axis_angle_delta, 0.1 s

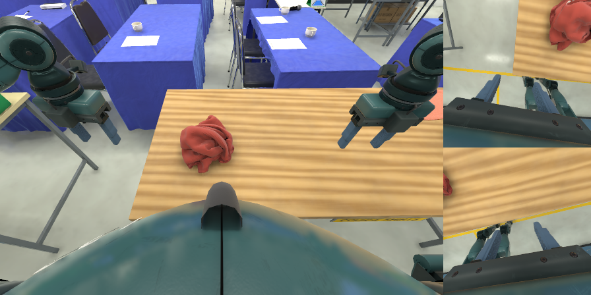R 374 -327 1089, -2 -2 -100, 0 -100 2, 68. L 388 294 1090, -1 0 -100, -11 -99 0, 67. Base. Head 0 52. Camera 104 1 1413, 62 0 -79, 0 -100 0

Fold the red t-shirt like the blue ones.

right position: 0.0 0.0 0.0
left position: 0.6 -2.4 -1.5; rotation: 0.00 0.00 -1.00 9.0; gripper: 6.4
base: 0.0 0.0 0.0
head: 0.1 0.0
